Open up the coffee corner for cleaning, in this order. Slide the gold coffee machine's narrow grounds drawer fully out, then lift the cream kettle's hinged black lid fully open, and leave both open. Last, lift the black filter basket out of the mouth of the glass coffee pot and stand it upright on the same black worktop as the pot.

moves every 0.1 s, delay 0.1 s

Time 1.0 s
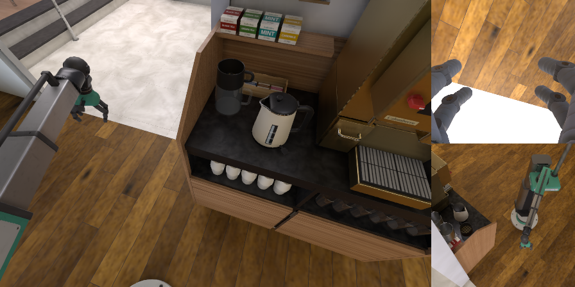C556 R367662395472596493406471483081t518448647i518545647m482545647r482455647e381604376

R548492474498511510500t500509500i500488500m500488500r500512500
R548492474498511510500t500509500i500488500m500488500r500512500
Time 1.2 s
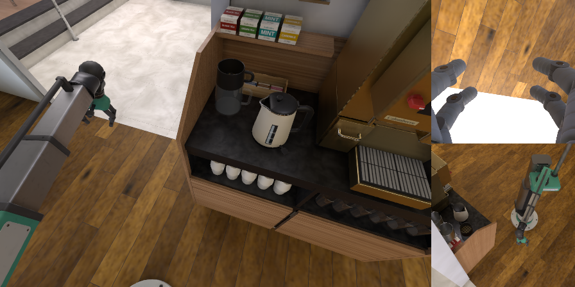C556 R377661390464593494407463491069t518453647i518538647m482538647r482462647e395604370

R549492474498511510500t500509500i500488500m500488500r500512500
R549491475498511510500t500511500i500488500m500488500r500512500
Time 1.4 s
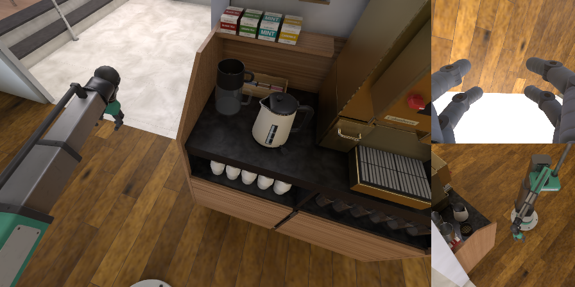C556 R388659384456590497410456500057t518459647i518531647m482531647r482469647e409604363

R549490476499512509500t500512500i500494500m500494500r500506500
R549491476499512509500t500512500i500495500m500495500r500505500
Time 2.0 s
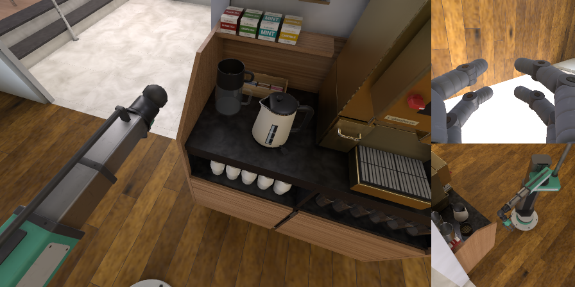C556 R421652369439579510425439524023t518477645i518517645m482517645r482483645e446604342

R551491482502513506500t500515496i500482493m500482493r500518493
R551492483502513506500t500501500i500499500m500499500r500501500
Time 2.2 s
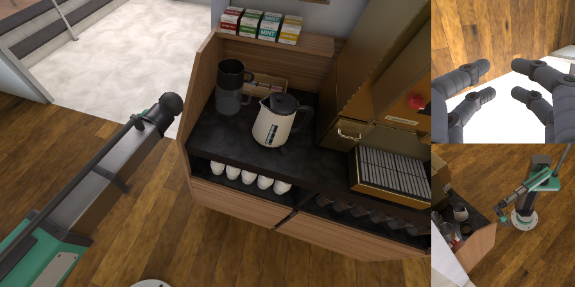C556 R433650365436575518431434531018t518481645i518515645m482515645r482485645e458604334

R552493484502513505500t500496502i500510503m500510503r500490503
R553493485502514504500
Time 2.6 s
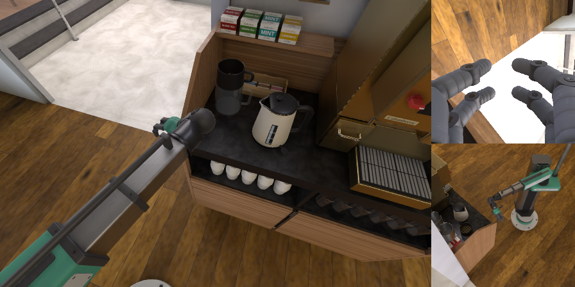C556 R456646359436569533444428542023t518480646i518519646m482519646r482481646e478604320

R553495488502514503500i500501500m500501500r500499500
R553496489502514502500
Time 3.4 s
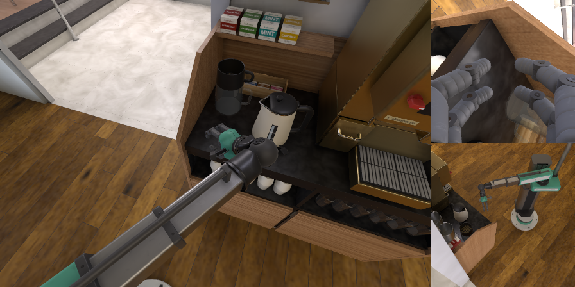C556 R504642351452563561470422556025t518479647i518521646m482521646r482479646e513604299

R553498493501513500500
R554498493502513500500
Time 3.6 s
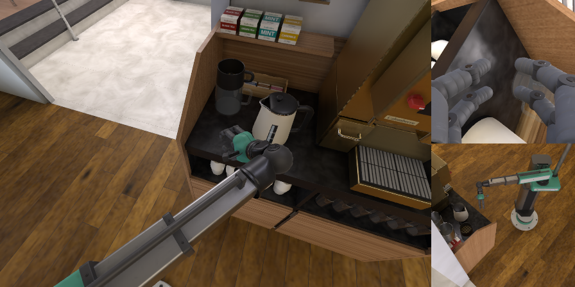C556 R517642350458562567477422558025t518479647i518521646m482521646r482479646e520604295

R553498493502514499500
R553498493501514499500
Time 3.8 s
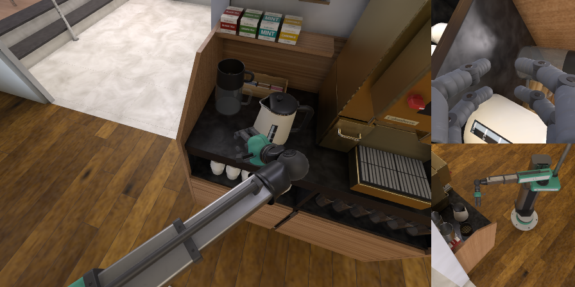C556 R529641349465561571482421559025t518479647i518521646m482521646r482479646e528604292

R553498493501513499500
R553498494502513499500
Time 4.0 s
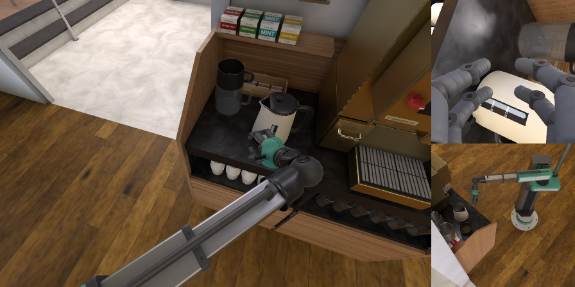C556 R541641348473560575488421560025t518479647i518521646m482521646r482479646e535604288

R553498494502513499500
R553498494501513499500
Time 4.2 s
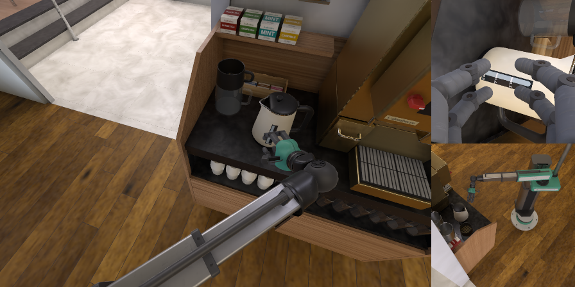C556 R553640346481559578494420559025t518479647i518521646m482521646r482479646e542604286

R553498493502513499500
R553497493502513498500
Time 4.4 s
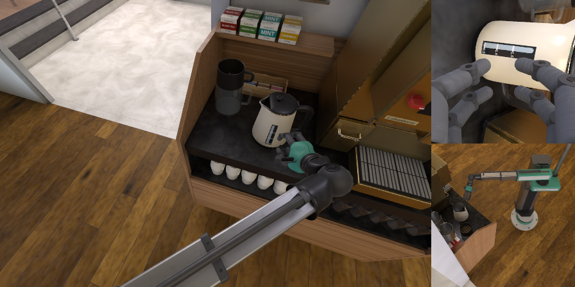C556 R566640345489559580499419559025t518479647i518521646m482521646r482479646e549604284

R553497493502513498500
R552497494502513498500
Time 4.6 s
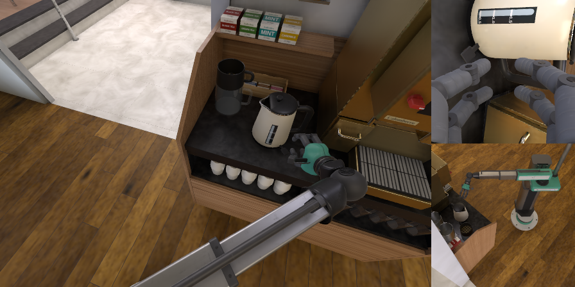C556 R578639344498557582504418557025t518479647i518521646m482521646r482479646e555604282

R543497495502511498500
R530498496501508499500
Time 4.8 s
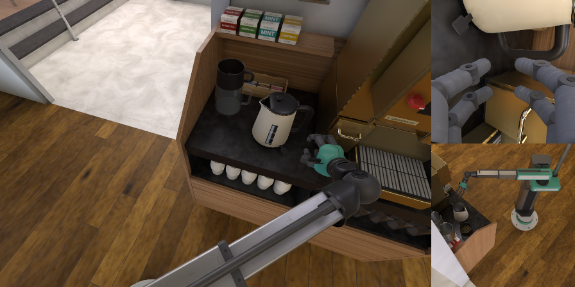C556 R589638343507556582508417556025t518479647i518521646m482521646r482479646e562604281

R517499498501505499500
R506499499500502499500
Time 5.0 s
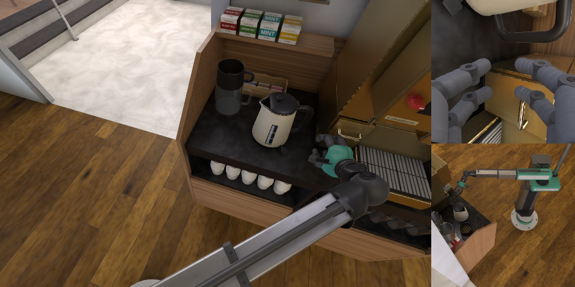C556 R595638342511556582511417555025t518479647i518521646m482521646r482479646e565604280

R500500500
hold
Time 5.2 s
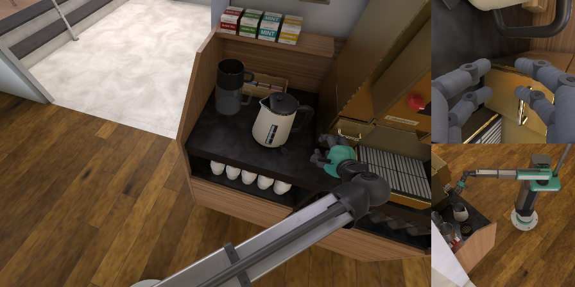C556 R596638342512555582510417554025t518479647i518521646m482521646r482479646e566604280

hold
hold
R506499499501501500500
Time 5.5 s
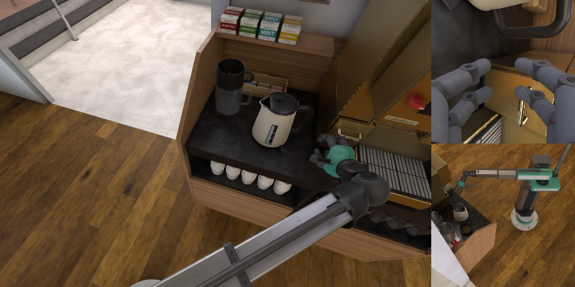C556 R596638342512556582510417555025t518479647i518521646m482521646r482479646e566604280

R513498497501503499500
R525496493502506499500
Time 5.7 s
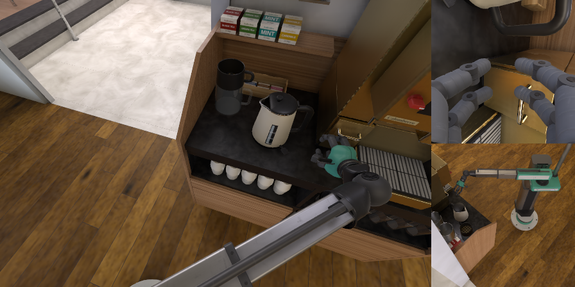C556 R598637342513555582511416554025t518479647i518521646m482521646r482479646e567604280

R534494492503508499500
R538495496503509498500
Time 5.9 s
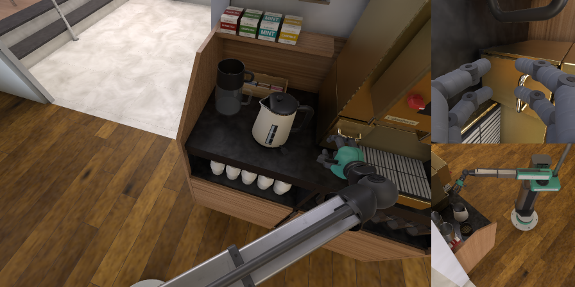C556 R604636340518553583513415552025t518479647i518521646m482521646r482479646e569604279

R536497503501508498500
R526501514499505499500
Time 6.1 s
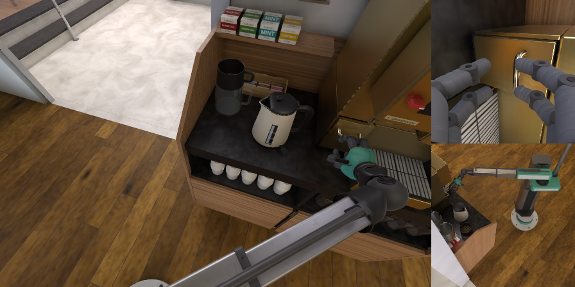C556 R612635340524552582515414549025t518479647i518521646m482521646r482479646e574604279

R515505523497502501500
R509506524497501501500
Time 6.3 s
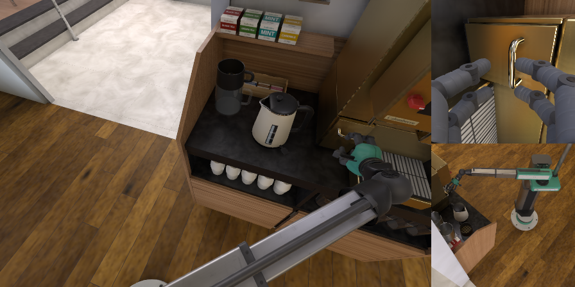C556 R618636344526553581516415550025t518479647i518521646m482521646r482479646e578604282

R507505520497500501500
R505505515497500501500
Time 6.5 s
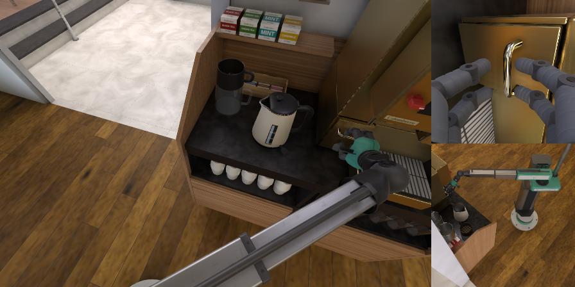C556 R619637349526555579517416552025t518479647i518521646m482521646r482479646e580604288

R503504512
R502502506499500500500
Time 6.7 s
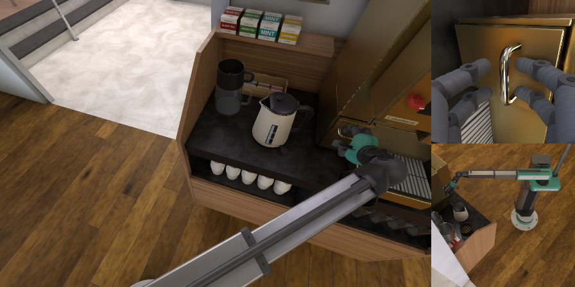C556 R620638352526557578518418554025t518479647i518521646m482521646r482479646e582604292

hold
hold
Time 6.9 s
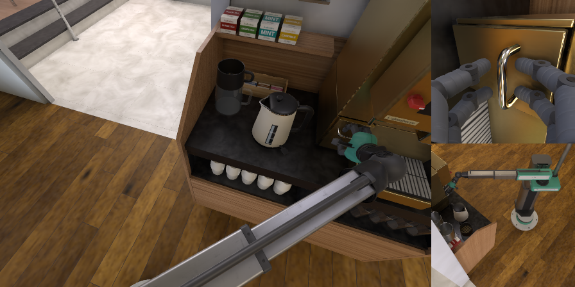C556 R621639353526557578518418554025t518479647i518521646m482521646r482479646e583604294

hold
R500500500t500505500i500495500m500495500r500505500
hold
Rt500505500
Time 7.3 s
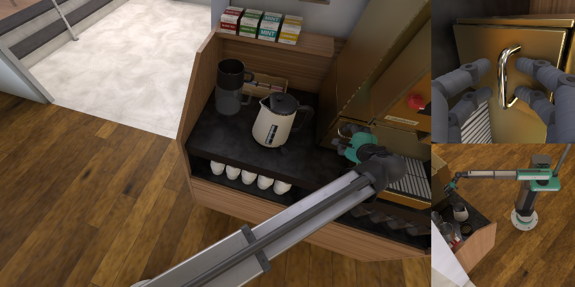C556 R621639353526557578518418554024t518480647i518520646m482520646r482480646e583604294

Rt500505500i500495500m500495500r500505500
Rt500505500i500495500m500495500r500505500
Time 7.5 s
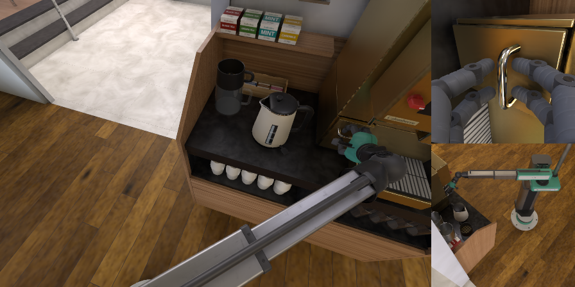C556 R621639353526557578518418554017t518484646i518517646m482517646r482483646e583604294

Rt500505500i500495500m500495500r500505500
Rt500505500i500495500m500495500r500505500
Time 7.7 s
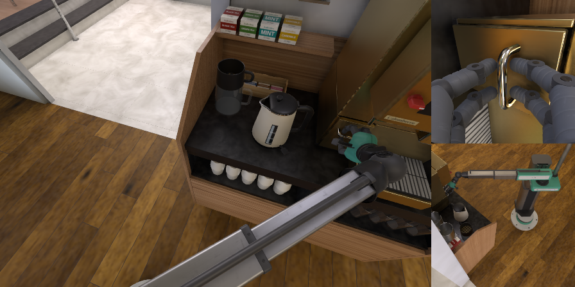C556 R621639353526557578518418554011t518487647i518514647m482514647r482486647e583604294

Rt500505500i500495500m500495500r500505500
Rt500505500i500495500m500495500r500505500
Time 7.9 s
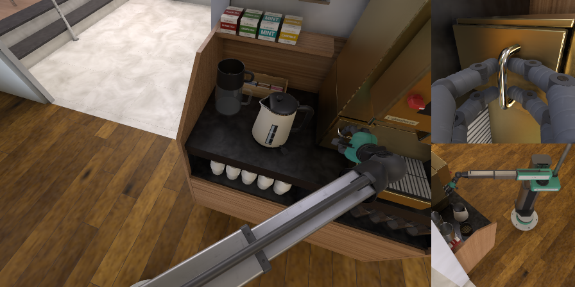C556 R621639353526557578518418554005t518490647i518511647m482511647r482489647e583604294

Rt500499500i500495500m500495500r500505500
R499500497t500502499i500499499m500498499r500502499
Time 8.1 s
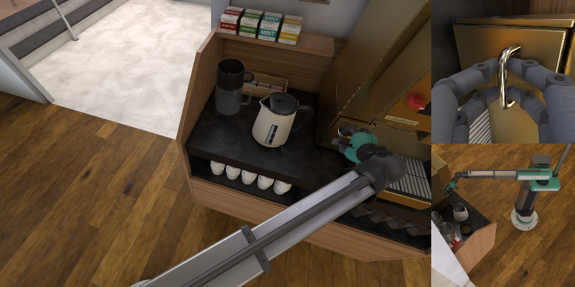C556 R621639353526557578518418554001t518492647i518509647m482509647r482491647e583604294

R497500491t500513493i500483491m500483491r500517491
R493500480t500525486i500468479m500468479r500531479
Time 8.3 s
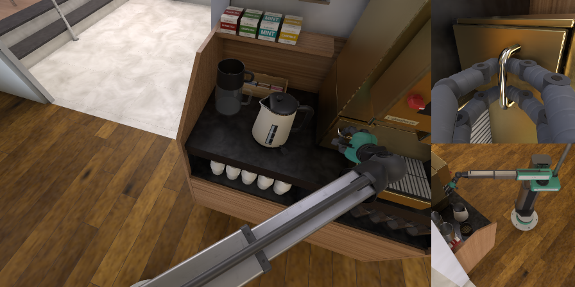C556 R621639353526557578518418554001t518491647i518508647m482508647r482492647e582604293

R488499467t500530480i500457467m500457466r500539469
R485498457t500527482i500460469m500459468r500537472
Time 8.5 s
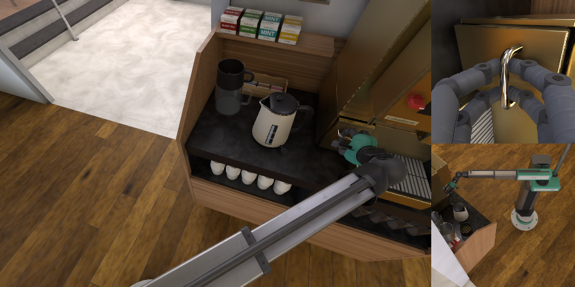C556 R620639350526557578518418554000t518495645i518507646m482507646r482495645e581604291

R484497454t500528481i500465472m500465472
R484497453r500535473
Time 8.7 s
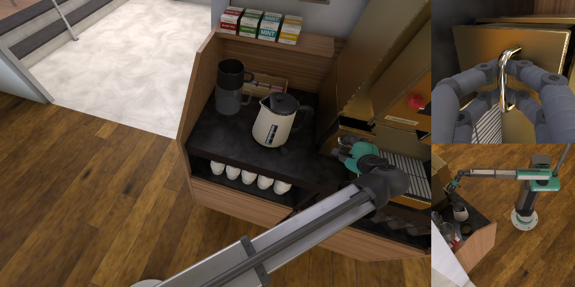C556 R617639342525557578518418555000t518495645i518502644m482503644r482497644e578604283

R484497453
R484497453
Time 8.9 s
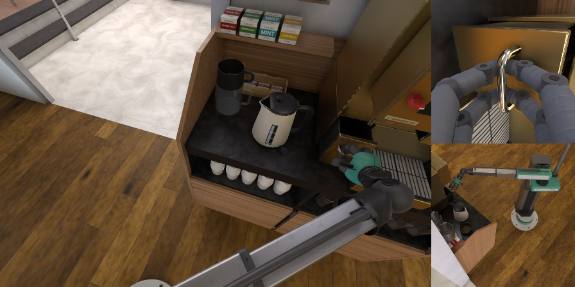C556 R614639333525557578518418555000t518495645i518503644m482502644r482497644e575604275

R484498453m500465472
R484498453
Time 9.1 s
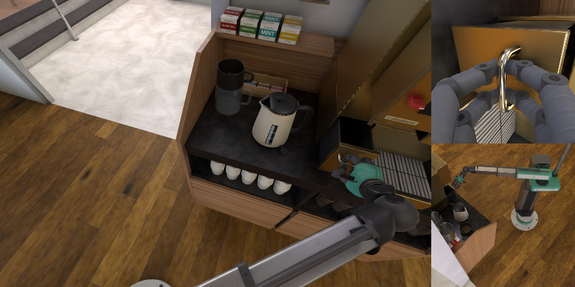C556 R611639324525557578518418554000t518494646i518503644m482502644r482497644e572604267

R484498453
R484498454r500536472
